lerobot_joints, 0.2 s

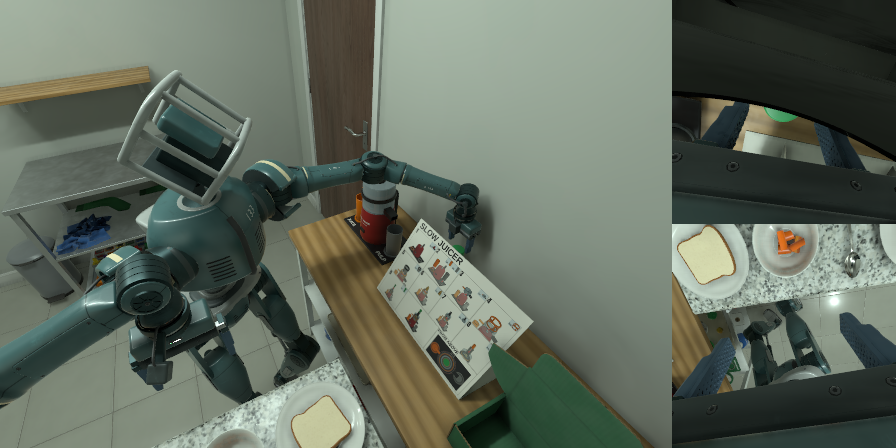R joints 139 64 -99 122 -53 108 -91, 299 -258 405, 0 0 -100, -45 -89 0, 110. L joints 91 56 -105 47 -85 76 -128, 539 569 133, 6 11 -99, 87 -49 0, 68. Torso joints 418. Base. Camera 667 -343 939, -44 62 -65, 83 55 -4
{"right_j1.pos": 138.9, "right_j2.pos": 63.9, "right_j3.pos": -98.6, "right_j4.pos": 121.5, "right_j5.pos": -52.6, "right_j6.pos": 108.4, "right_j7.pos": -90.8, "right_grip.pos": 100, "left_j1.pos": 90.5, "left_j2.pos": 56.0, "left_j3.pos": -104.9, "left_j4.pos": 46.8, "left_j5.pos": -85.5, "left_j6.pos": 75.5, "left_j7.pos": -128.1, "left_grip.pos": 62, "t1.pos": 418.1, "forward.pos": 0.0, "left.pos": 0.0, "turn_left.pos": 0.0}

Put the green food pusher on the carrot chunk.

{"right_j1.pos": 138.9, "right_j2.pos": 63.8, "right_j3.pos": -98.6, "right_j4.pos": 121.5, "right_j5.pos": -52.6, "right_j6.pos": 108.4, "right_j7.pos": -90.8, "right_grip.pos": 100, "left_j1.pos": 89.2, "left_j2.pos": 55.4, "left_j3.pos": -104.8, "left_j4.pos": 46.0, "left_j5.pos": -85.2, "left_j6.pos": 74.5, "left_j7.pos": -128.2, "left_grip.pos": 62, "t1.pos": 418.0, "forward.pos": 0.0, "left.pos": 0.0, "turn_left.pos": 0.0}
